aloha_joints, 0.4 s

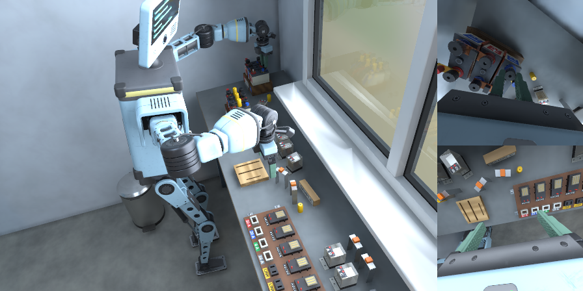R joints 0 109 8 119 107 -80 30, 333 -436 250, 0 1 -100, 0 -100 -1, 110. L joints 102 35 -103 45 -81 84 -155, 604 402 169, 0 1 -100, 27 -96 -1, 22. Torso joints 513. Base. Camera 96 -1275 1113, 7 76 -65, 96 -22 -15
[1.777, 0.616, -1.791, 0.792, -1.411, 1.470, -2.705, 0.20, 0.004, 1.898, 0.143, 2.071, 1.859, -1.401, 0.524, 1.00, 0.513, 0.000, 0.000, 0.000]

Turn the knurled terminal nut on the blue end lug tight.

[1.773, 0.615, -1.781, 0.786, -1.416, 1.477, -2.893, 0.34, 0.002, 1.899, 0.144, 2.071, 1.859, -1.401, 0.524, 1.00, 0.513, 0.000, 0.000, 0.000]
